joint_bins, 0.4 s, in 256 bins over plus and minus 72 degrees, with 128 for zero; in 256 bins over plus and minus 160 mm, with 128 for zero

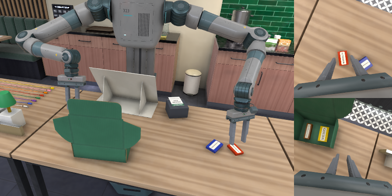R joints 47 58 -72 132 47 -84 67, 470 -278 151, 25 1 -97, 6 -100 1, 32. L joints 48 74 -82 97 62 -52 56, 507 571 63, 19 9 -98, 41 -91 0, 60. Torso joints 893. Base. Camera 1335 181 724, -87 -7 -48, -11 99 4

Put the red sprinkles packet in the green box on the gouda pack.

128 128 128 128 128 128 128 64 123 123 127 120 126 134 128 108 128 128 128 128
